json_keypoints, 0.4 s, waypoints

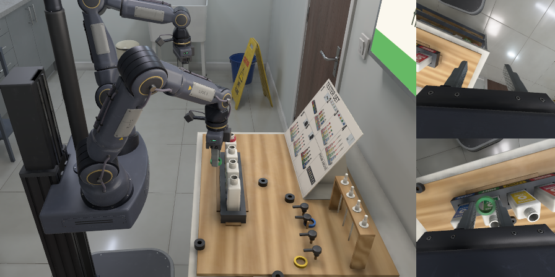R 408 -90 174, 0 0 -100, 26 97 0, 36. L 319 328 295, 0 0 -100, -23 97 0, 67. Base. Camera 292 -1119 907, 7 84 -53, 100 -9 0
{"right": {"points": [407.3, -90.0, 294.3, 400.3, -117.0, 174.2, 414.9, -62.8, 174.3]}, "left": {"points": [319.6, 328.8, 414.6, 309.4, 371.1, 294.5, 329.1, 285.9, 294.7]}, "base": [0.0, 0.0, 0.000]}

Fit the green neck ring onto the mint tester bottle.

{"right": {"points": [461.9, -87.9, 303.4, 455.9, -109.2, 183.4, 467.3, -66.7, 183.3]}, "left": {"points": [320.1, 328.9, 414.4, 310.0, 371.2, 294.4, 329.7, 286.0, 294.5]}}
